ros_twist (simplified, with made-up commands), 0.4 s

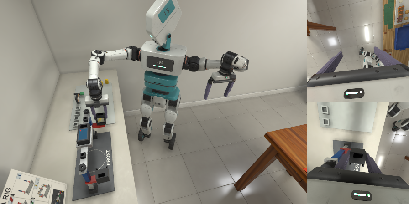R 585 -266 195, 1 -1 -100, -47 88 -2, 58. L 316 415 348, 0 0 -100, 48 -88 0, 128. Base. Camera 1191 236 989, -72 -18 -67, -28 96 4

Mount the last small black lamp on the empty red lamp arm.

right_twist: {linear: {x: 0.001, y: -0.001, z: -0.006}, angular: {x: 0.00, y: 0.00, z: 0.00}}
right_gripper: {position: 0.048}
left_twist: {linear: {x: 0.000, y: 0.000, z: 0.000}, angular: {x: 0.00, y: 0.00, z: 0.00}}
left_gripper: {position: 0.128}
cmd_vel: {linear: {x: 0.000, y: 0.000}, angular: {z: 0.000}}
